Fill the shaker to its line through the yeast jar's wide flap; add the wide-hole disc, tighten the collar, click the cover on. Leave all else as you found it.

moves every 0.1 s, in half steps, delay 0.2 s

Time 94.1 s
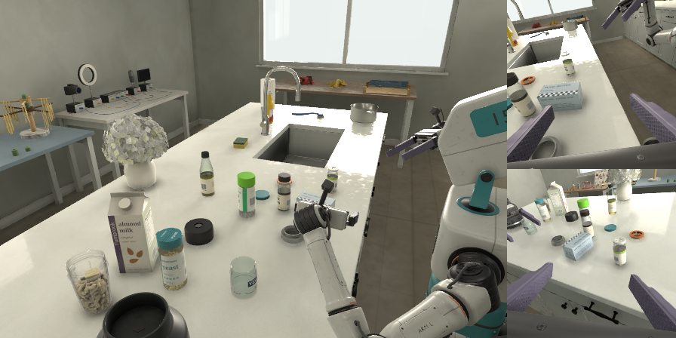C524 R634626554412544483497530595128e723665566 L559636475541540582589502454128e555653363

hold
L496492499500496500500
L489482498500488500500
L479468497499478502500
L470458495496472502500
L464452493497466500500
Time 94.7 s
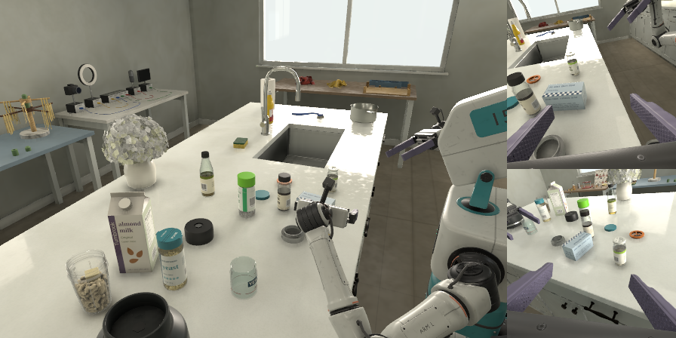C524 R634626554412544483497530595128e723665566 L558634475536540584592502460128e555652362

L460452492497464500500
L461454490497464500500
L459456489497462500500
L458458488497462500500
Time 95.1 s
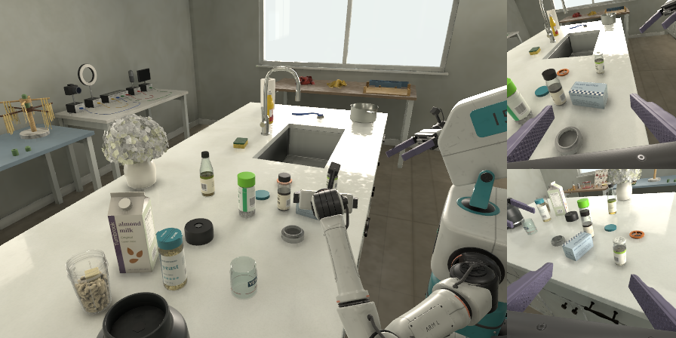C524 R634626554412544483497530595128e723665566 L549623473513543589599502485128e556646360

L458460488498464499500
L458462488498464499500
L458464485498462499500
L458466485498462499500
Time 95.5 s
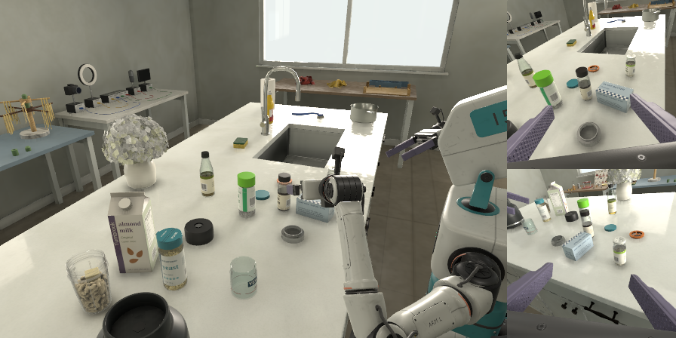C524 R634626554412544483497530595128e723665566 L540614470488544589599501513128e556640360

L459470483499464502500
L458474482500464500500
L456476481500462500500
L454480479498462499500
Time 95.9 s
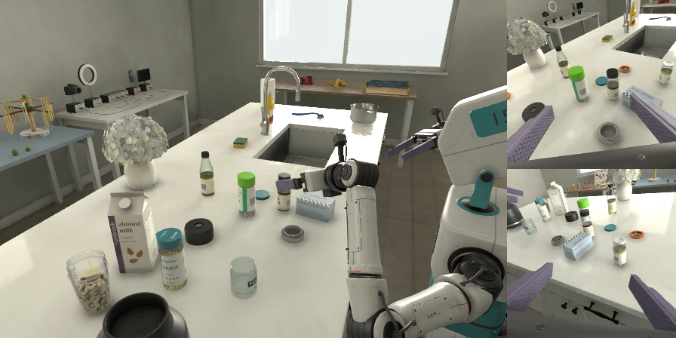C524 R634626554412544483497530595128e723665566 L531607467463545581591501541128e555634363

L457482479498464499500
L457484476500464500500
L457488476500462500500
L456490475500462500500
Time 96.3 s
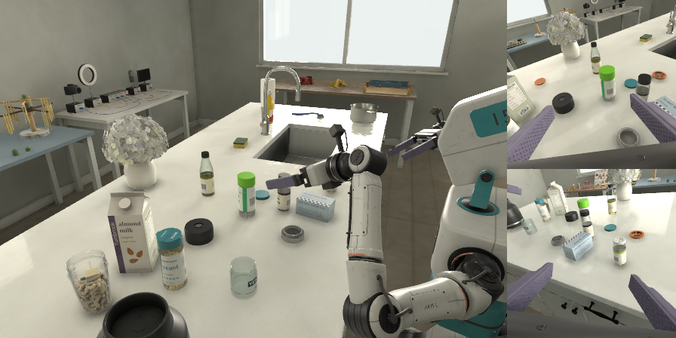C524 R634626554412544483497530595128e723665566 L521602462442546567576500565128e554628367

L456494475502464501500
L455498472502462501500
L455500472499462502500
L457502473499464502500
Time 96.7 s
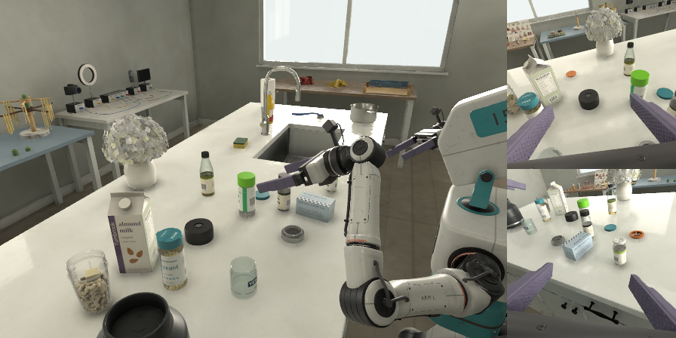C524 R634626554412544483497530595128e723665566 L511600456425546549554500584128e553624372

L458506472502466501500
L466508476502472501500
L476508482500480503500
L487504491500488503500
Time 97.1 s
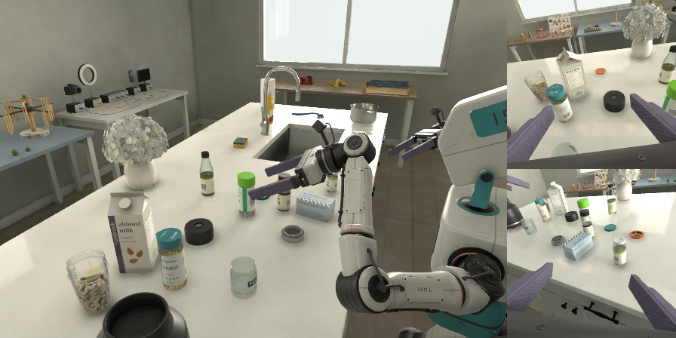C524 R634626554412544483497530595128e723665566 L502601450415545527530500595128e552621376

L495502496
hold
hold
hold
R496498502500494500500
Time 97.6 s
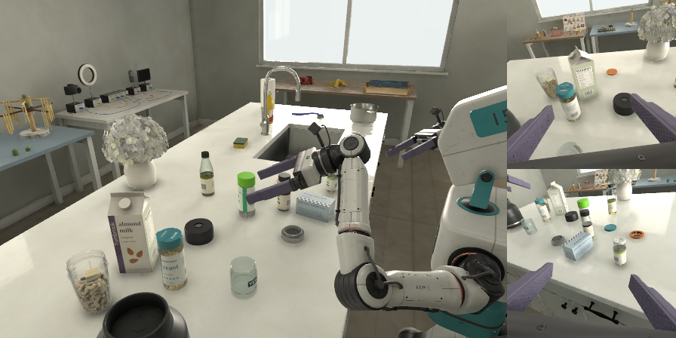C524 R634626554412544483497530595128e723665566 L499602448413544520523500597128e551621378

R492496503500488500500
R488492505500482500500
R486490504500476500500
R483488504500472500500
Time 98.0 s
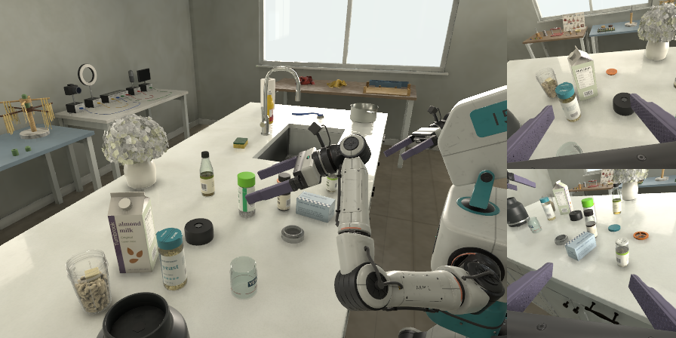C524 R633625555413544477490530595128e724664566 L499602448413544521523500597128e551621378

R482488506500470500500
R482490506500472500500
R484490507500476500500
R489492506500482500500
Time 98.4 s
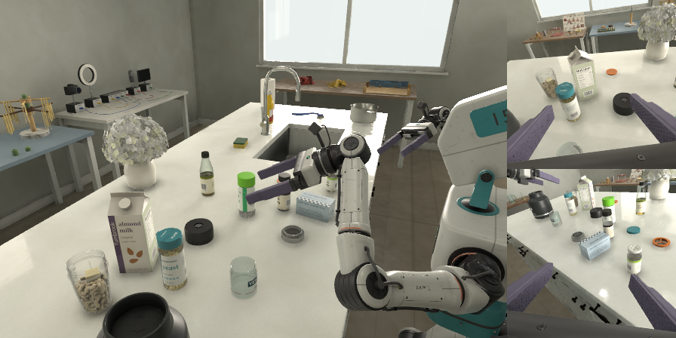C524 R629623556420544459470530591128e725655568 L499602448413544521523500597128e551621378

R493494505500488503500
R496496502
hold
hold
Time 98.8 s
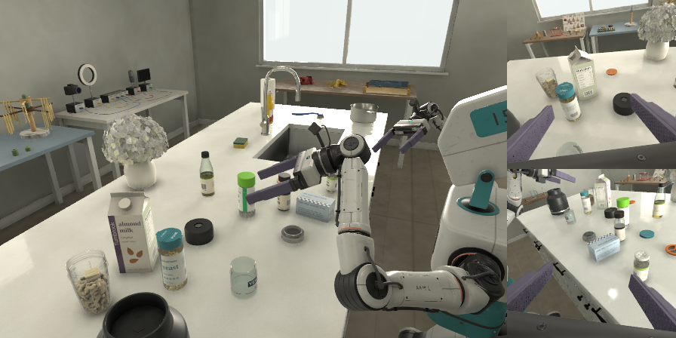C524 R627621557426543449458530586128e727642567 L499602448413544521523500597128e551621378

hold
R500498500 L500496500e503492497
R500490500e500486500 L500488500e501482498
R500476500e500474500 L500478500e500474500
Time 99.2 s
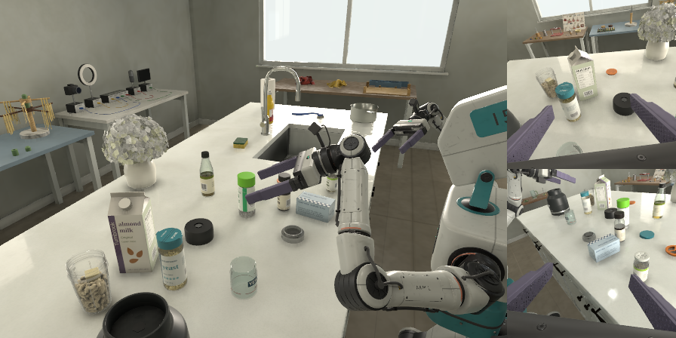C524 R626621557426543449459530586128e727642567 L499602449413544521523500597128e551621378

R500466500e500464500 L500468500e502464501
R500456500e500454500 L500456500e502458504
R500450500e501446498 L500448500e501454508
R500458500e500454500 L500458500e500458503
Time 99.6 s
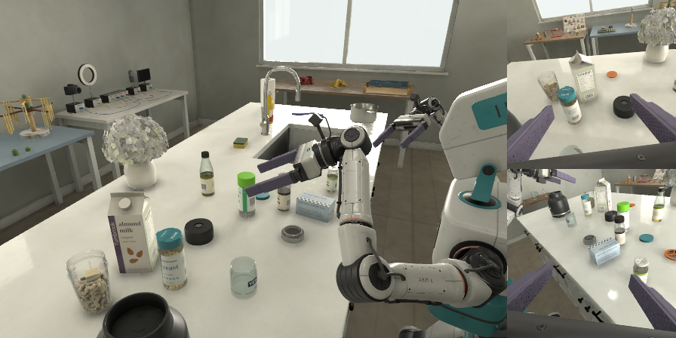C524 R626615557426543449458530586128e728637567 L499596448413544520523500597128e552616377

R500464500e500462500 L500464500e500462500
R500464500e500462500 L500464500e499462502
R500460500500500500500e500458500 L500460500e499458502
R500456500e500454500 L500456500e502454501
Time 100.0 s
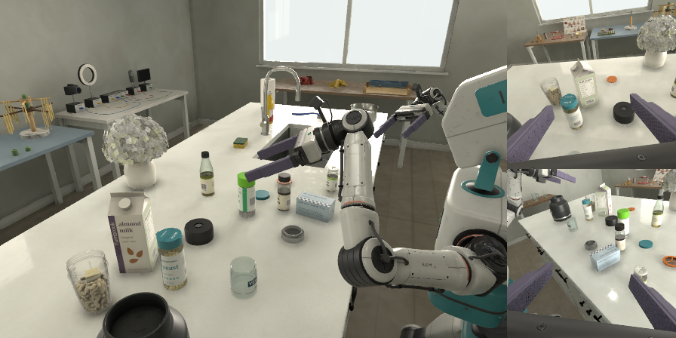C524 R626605557426543449459530586128e728627567 L499586449413544520523500597128e552606378

R500458500e500460500 L498460499e502458501
R500464500e500464500 L500464500e500464500
R500464500e500464500 L500464500e499462502
R500460500e500460500 L500460500e500458500
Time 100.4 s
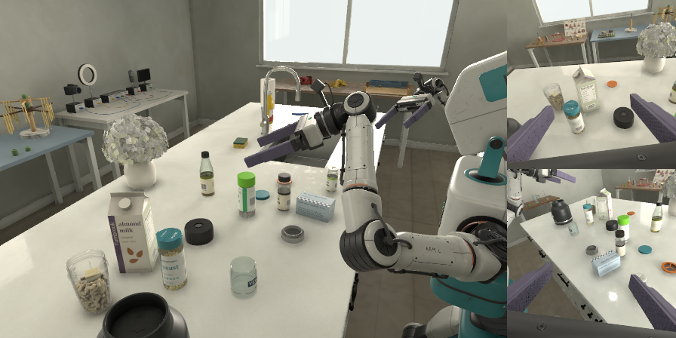C524 R627596557426544449459530586128e728617567 L499577449413544520523500597128e552597378

R500458500e500458500 L500458500e500456500
R500458500e500458500 L500458500e500456500
R500458500e500458500 L500458500e500456500
R500462500e499462502 L500462500e500458500
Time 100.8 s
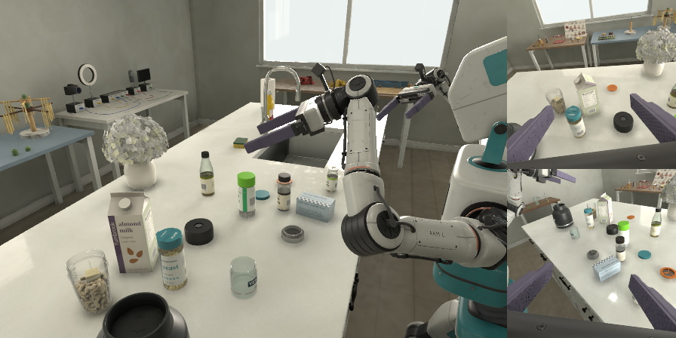C524 R626587557426544449459530586128e728608567 L499568449413544520523500597128e552588378

R500468500e497472503 L500468500e500464497
R500480500e497482503 L500480500e500474497
R500492500 L500492500
hold
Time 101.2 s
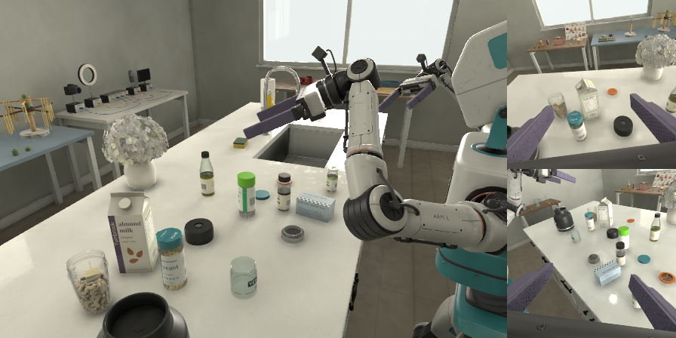C524 R627579557426543449458529586128e728600567 L499560449413544520523500597128e552579378

hold
hold
hold
hold
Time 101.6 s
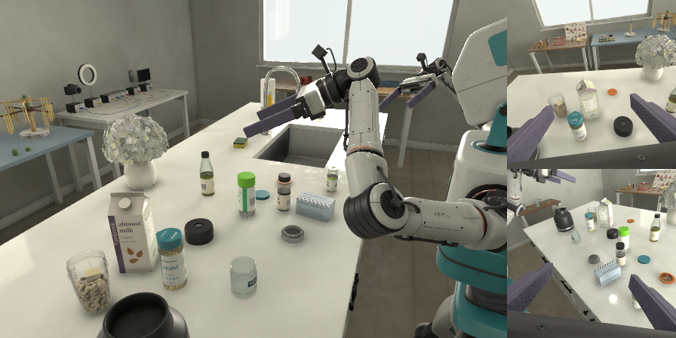C524 R627579557426544449459530586128e728600567 L499560449413544521523500597128e552578377

B500500506
B500500517
B500500530
L498500496 B500500541
R498500499 B500500550
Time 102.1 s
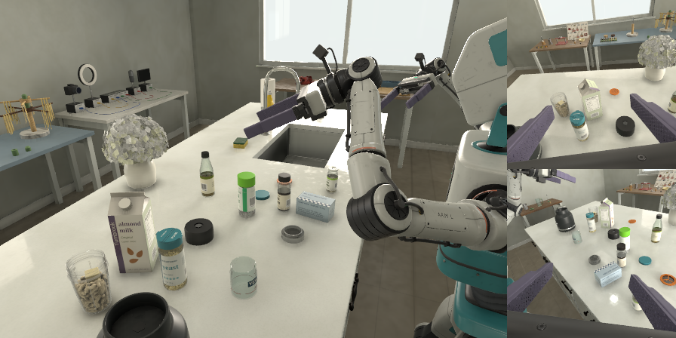C524 R624579556427543448457530585128e725599569 L499559445412544518521500598128e553578375

R498500499 L500500497 B500500558
L501500498500498500500 B500500566
R498498499 B500500571
B500500574
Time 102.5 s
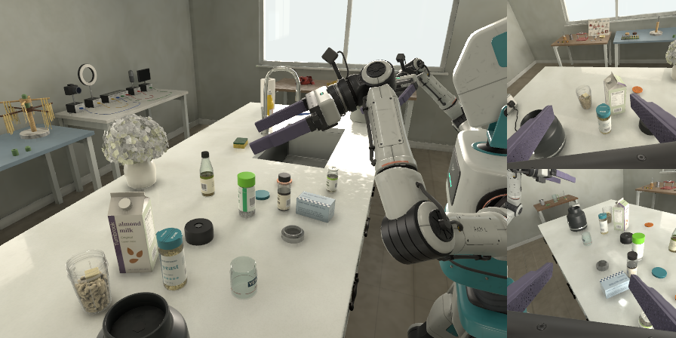C524 R607579548436544437444530578128e705599576 L501560419410544505506500600128e565578358

L500500497 B500500576
R500500500 B500500575
R500500500500500500500 B500500572
B500500567
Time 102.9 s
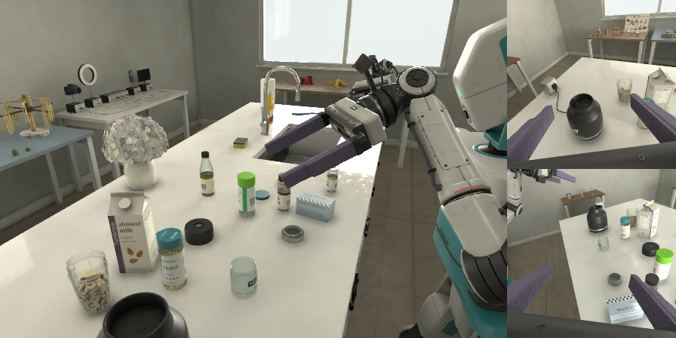C524 R585579532452544424428530563128e674599581 L510560382412544484482500598128e587578338

B500500561
L500500503 B500500553
B500500544
B500500533
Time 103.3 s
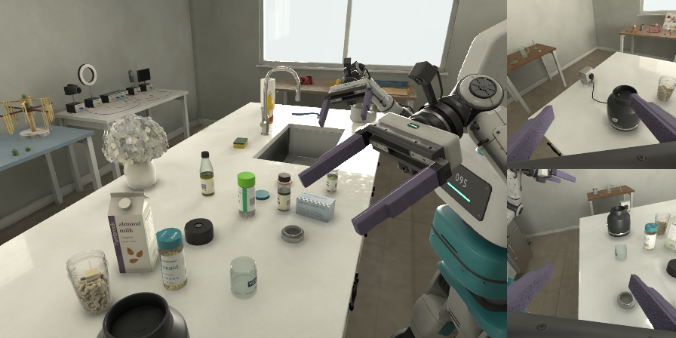C524 R568579513469544416417530546128e645598580 L526560351417544466462500593128e610578323

R502500501 L499498502 B500500522
B500500510
R502500504 L497500503 B505500510
B513500524
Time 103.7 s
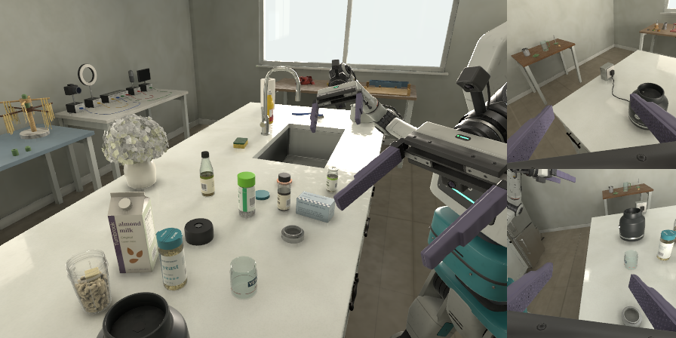C524 R561579502478544413412530537128e630599577 L537560336421544457452500588128e623578318

R494500498 L497502497501500498500 B522501540
B526501547
L500502494 B523501541
B514500526
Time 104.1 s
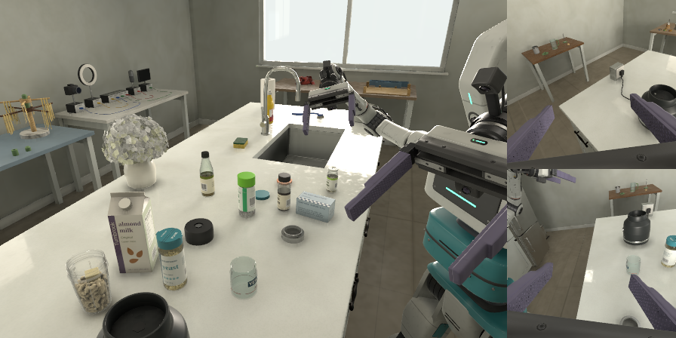C524 R552579494484543411410530531128e616599573 L540559327424544452446500584128e627578315

L503496505
R506498505 L502496507
hold
hold
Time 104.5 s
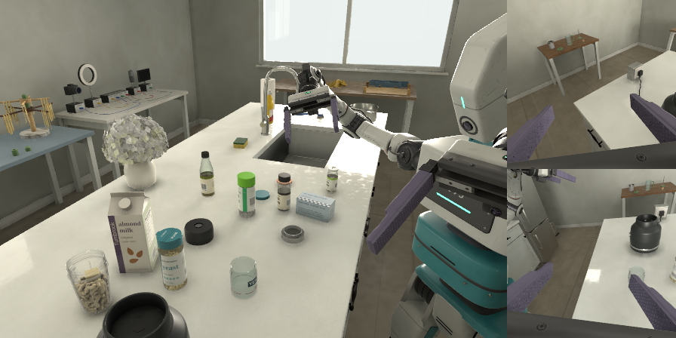C524 R541579482492544410407530523128e598598567 L543560315429545446439500579128e632578310

hold
hold
hold
R491506495493500502500
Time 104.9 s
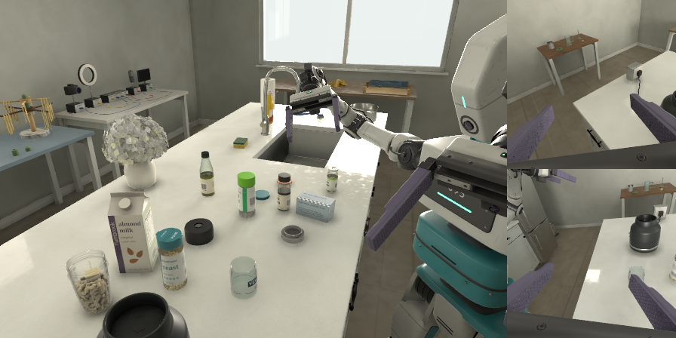C524 R542579483492544410407530523128e599599567 L543560316429545446439500579128e631578311

R482512487486502504497
R466522478479504506500
R451528471472504508495
R435536465472506511500
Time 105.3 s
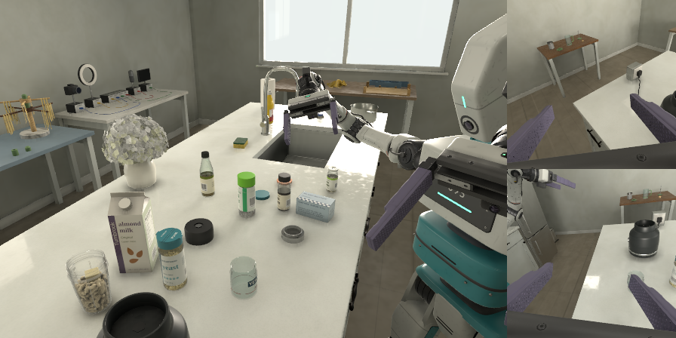C524 R539580481490537408407529522127e598603567 L543560316429545446439500579128e631578311

R423540460475510513497
R418542461481514513500
R416542462487516512497
R415540467494518510500e467514483
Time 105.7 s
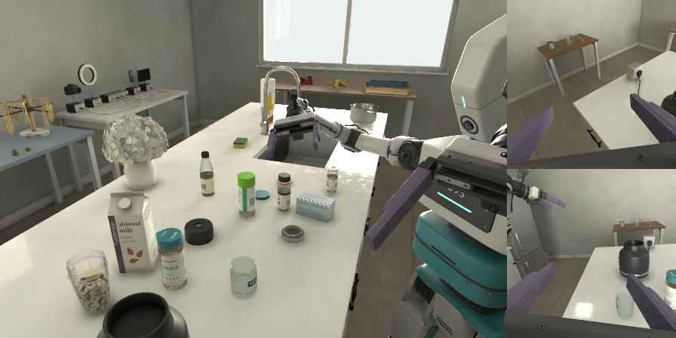C524 R524589473483517403406526522120e597613565 L543559316429545446439500579128e631578311

R414538468498518509497e454532471
R411538466502518510500
R408540463506518508497
R407542465510520506500
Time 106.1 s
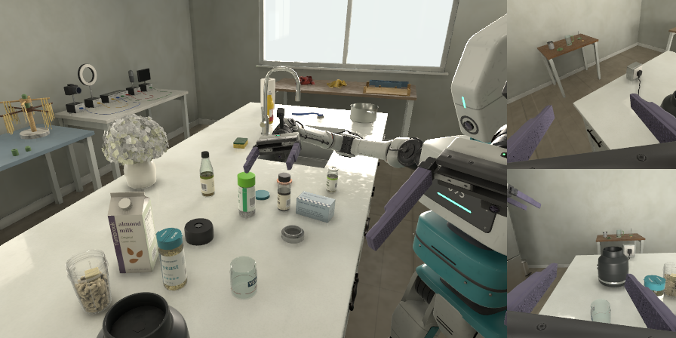C524 R506598465470511405407520532114e590617561 L543560316429545446439500579128e631578311

R405542466515520505500
R404540468516520503500
R404540468517522502495
R403542469520522499500
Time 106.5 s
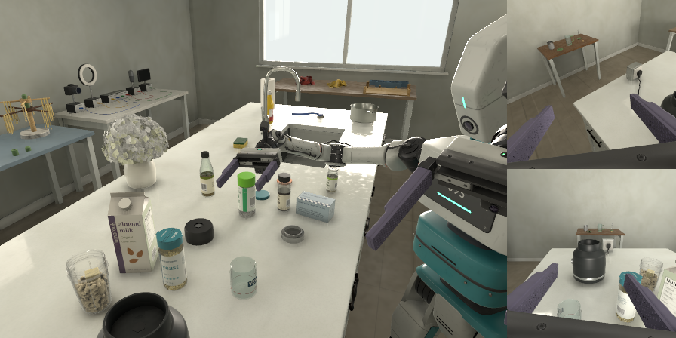C524 R485607457457517411412512545111e577623551 L543559316429545446439500579128e631578311

R403540469521522497497
R406538472522520495500
R412536474524520494500
R429528481519516493500
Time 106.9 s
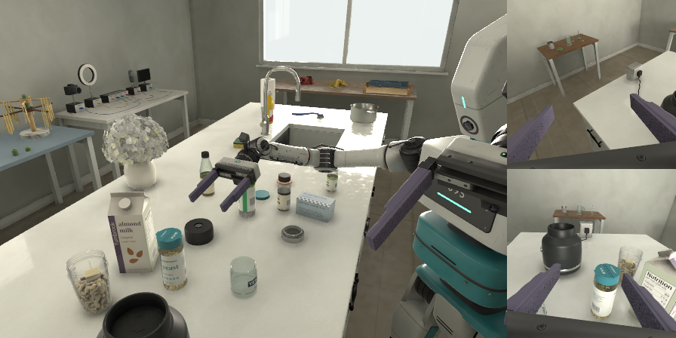C524 R464617449445530422419505559103e565622538 L543559316429545446439500579128e631578311

R448518487514512496500
R469512497508508497500
hold
R497498503500502500500
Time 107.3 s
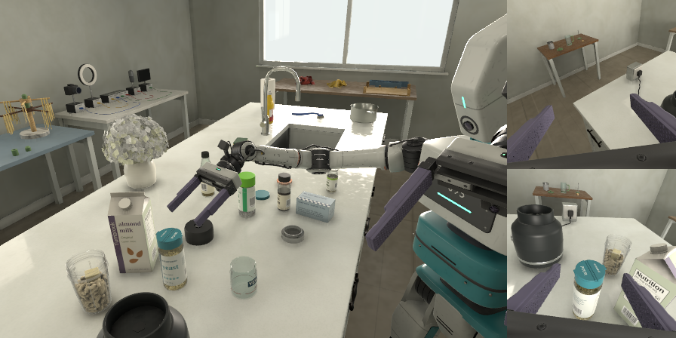C524 R451622444440542432425500566103e555617524 L543560316429545446439500579128e631578311

hold
R500502500
R495514493
R489528485
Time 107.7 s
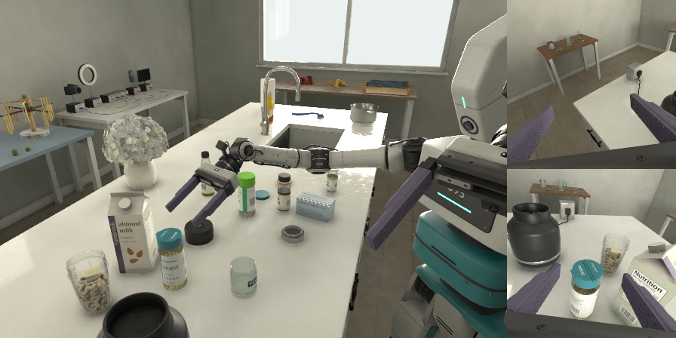C524 R450622445439542433426500567103e555616523 L543559316429545446439500579128e631578311

R481548473
R475562465500498500500
R473570464
R473566467
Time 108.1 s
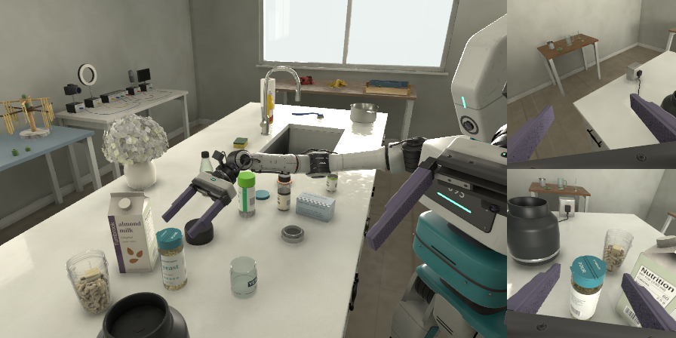C524 R447630440440542432426500567103e554618519 L543559316429545446439500579128e631578311

R478558470502500501500
R483546477
R485540484
R488534487
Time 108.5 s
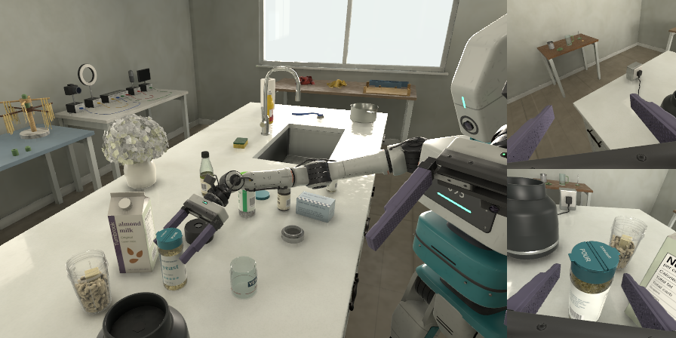C524 R442644433440543432425500566103e552622508 L543560316429545446439500579128e631578311

R492522491
hold
R499500502
hold
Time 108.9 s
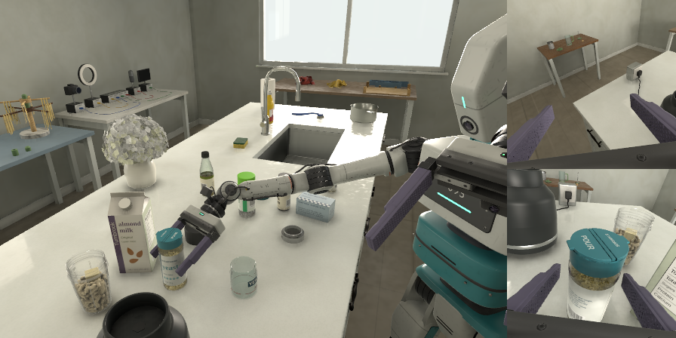C524 R439650431440542432425500566103e551623501 L543560316429545446439500579128e631578311

R500500500500500500460
R500500500500500500460 L498502506500504500500
R500500500500500500460 L497506516498510499497
L496510529497520500500
R500500500500500500471 L493514539494528500495
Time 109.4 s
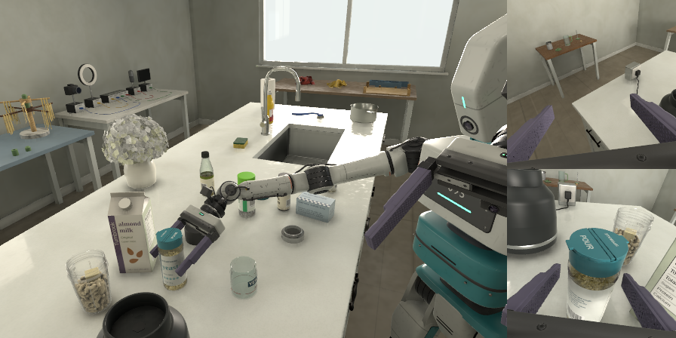C524 R439650431440542432425500566092e551623500 L543560317428545447441500581128e631578311

L491518545494532500500
L490520552496534499497
R500486500 L490520555497534500500
R500466500 L490520555496534502500
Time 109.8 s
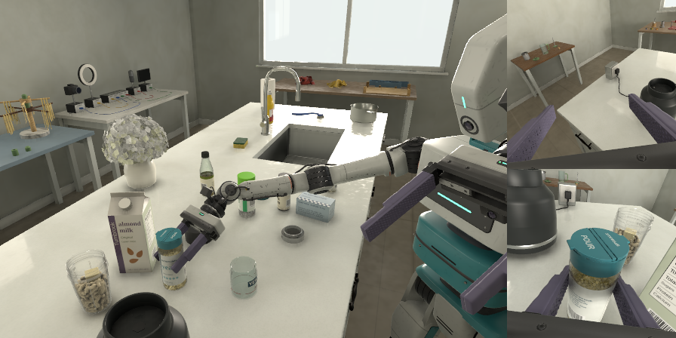C524 R439650431440542432425499566065e551623500 L541563326418543462460503591120e635582308

R504440495500498500500 L490518555495534503500
R511424494500496500500 L491518556495536503495
R531422482500488500500 L492520559497536503500
R554430468500478500500 L490520557499534504500
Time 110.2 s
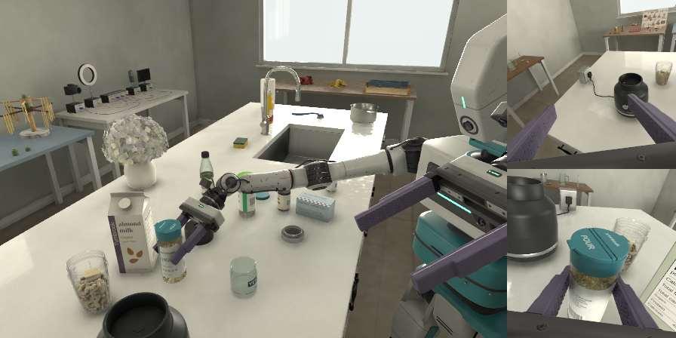C524 R440641430441543432424500565063e550620502 L539568338410540483485507599115e638587306

R573444458500470500500 L490520560498534506500
R586456452498464499500 L490520560498536506495e516520493
R591462452498464499500 L489520562500536506500e511516496
R596464453499464502500 L488520563500534506497
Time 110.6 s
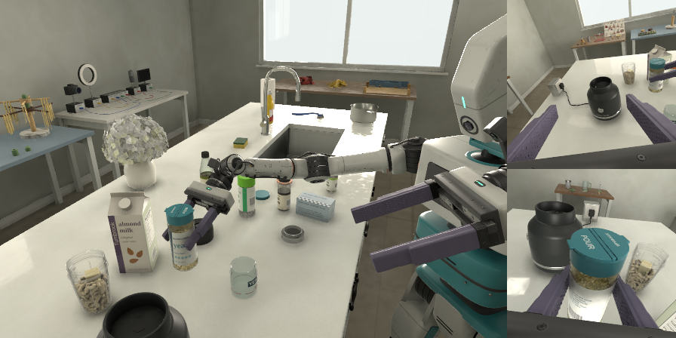C524 R453627423454543422414500551063e550616506 L537572351407537507511509599110e641592304

R597466457500462500500 L489520565502534507500
R598464460498462499500 L488520566503534508497
R601462463498462499500 L487522568505534507500
R602464467500464500500 L484522571506534508496
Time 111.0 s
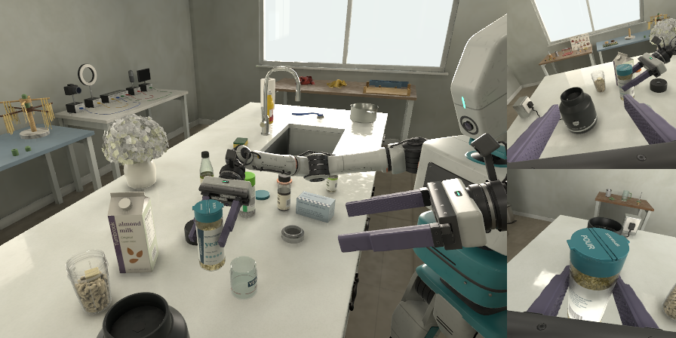C524 R474619413477543413403500526063e550616509 L534576365411532532536509593104e642596304

R603464472500464500500 L483520572509534508500
R603464475500462500500 L483520575512532508500
R602464477500464500500 L481520574515530507500
R596466480498466499500 L478520571516528506496
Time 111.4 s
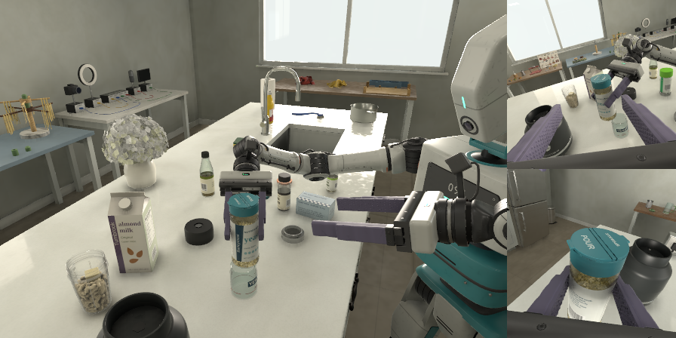C524 R497612406501543410400500498063e550615508 L531581381421525555559507581100e637603305

R578474486498472499500 L480514557513522503500
R555482492500480500500 L486510541510514501500
R532490496500490500500 L493506523507506501500
hold
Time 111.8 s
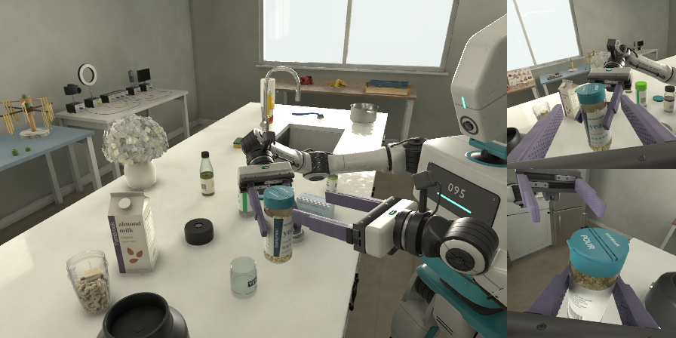C524 R516605402522542412403500476063e549613506 L526585395432516572573501569096e627611310

L500500500
hold
hold
hold
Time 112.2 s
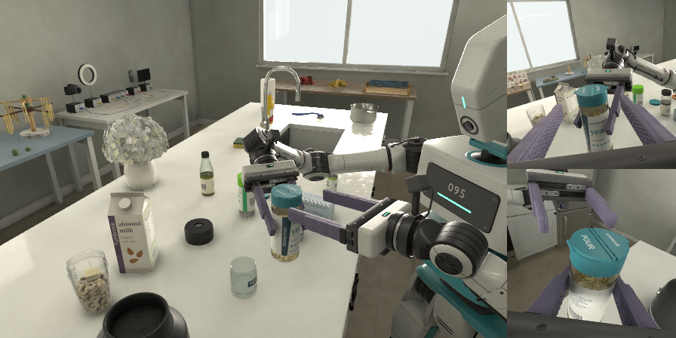C524 R518605402524542413404500473063e549613505 L526585397433514573574500568096e625613311

R500498500
L496502505
L484506515
L471510528
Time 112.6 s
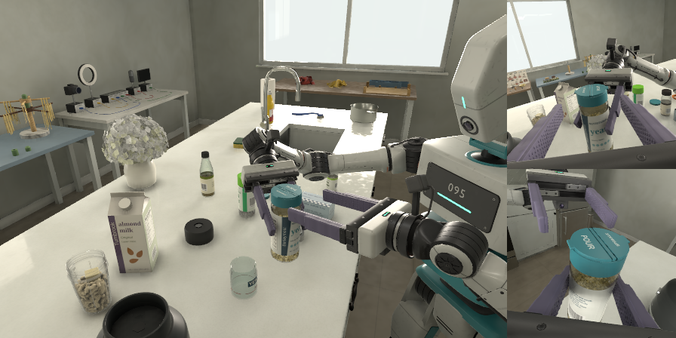C524 R518604402524542413404500473064e549613505 L526585397433514573574500568096e625613311

L460514540
L457516544
L457514537e461496527
L464508524500500500500
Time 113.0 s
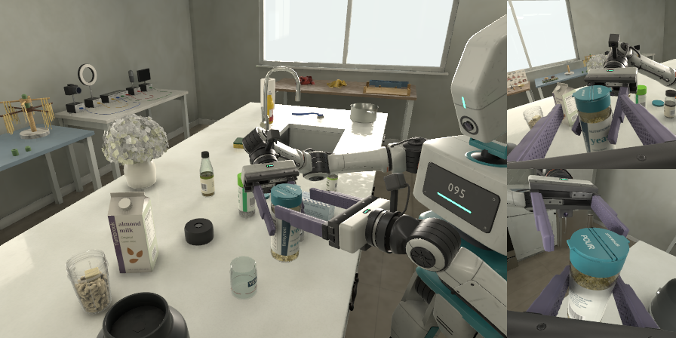C524 R518604402524542413404500473064e549613505 L519588404433514573574500567096e619613315

L471502509
L479496500
L490484497
L497478497
